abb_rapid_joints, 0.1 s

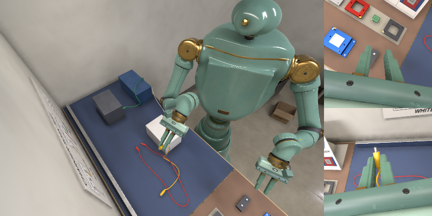R joints 26 15 -25 132 34 -132 84, 489 -220 1116, 78 -25 -58, -30 -96 1, 10. L joints 22 32 -26 124 54 -103 62, 485 206 1015, 63 -11 -76, -17 -99 0, 24. Torso joints 419. Base. Camera 798 -79 1778, -58 -25 -77, -36 93 -3
T_ROB_R: MoveAbsJ [26.3,14.6,-25.3,131.6,34.3,-132.2,84.4], vmax, fine, tool0;
T_ROB_R: g_MoveTo 10.2;
T_ROB_L: MoveAbsJ [21.8,32.2,-26.2,123.9,53.6,-102.8,62.0], vmax, fine, tool0;
T_ROB_L: g_MoveTo 24.3;
Set_torso [419.0];
Set_base [0.0,0.0,0.0];

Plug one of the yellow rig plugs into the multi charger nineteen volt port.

T_ROB_R: g_MoveTo 0.4;
